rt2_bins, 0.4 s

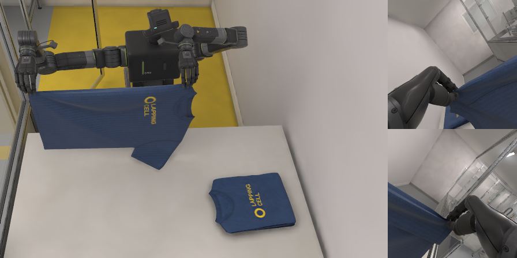R 488 -551 1245, 52 -3 -85, 85 -4 52, 1, tips 15 37 125, 22 53 126, 6 53 127, -13 47 122, -27 49 109. L 523 62 1246, 52 -3 -85, -85 4 -52, 1, tips 16 -36 125, 21 -50 126, 4 -52 126, -13 -47 122, -28 -49 109. Base. Camera 1776 -247 2465, -62 19 -76, 20 98 8

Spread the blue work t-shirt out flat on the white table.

0 86 135 166 125 104 124 255 128 128 128 128 128 128 128 128 128 128 128 128 128 128 128 94 135 166 127 105 125 255 128 128 128 128 128 128 128 128 128 128 128 128 128 128 128 128 128 128
